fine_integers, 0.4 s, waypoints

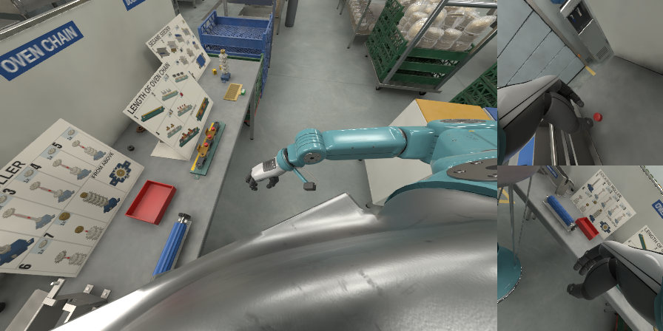R 301 -166 126, 0 0 -100, 41 91 0, 30, tips 15 24 124, 24 69 126, 6 69 125. L -13 794 58, 0 0 -100, 80 -60 0, 17, tips 15 -25 125, 16 -69 126, 6 -44 74. Base. Camera 98 -27 642, 49 -21 -85, -40 -92 0
30056,-16557,12595,-6575,-30711,37,2981,1499,2415,12431,2366,6903,12593,645,6890,12505,-1313,79394,5802,28107,13981,-71,1664,1499,-2477,12463,1553,-6926,12557,634,-4355,7394,0,0,0

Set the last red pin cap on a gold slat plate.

30045,-16568,12595,-6576,-30711,35,3001,1564,2472,12433,2363,6909,12591,642,6896,12502,-1219,79359,5402,28139,13968,-29,1666,1514,-2466,12466,1546,-6822,12554,631,-4372,7403,1,-5,0
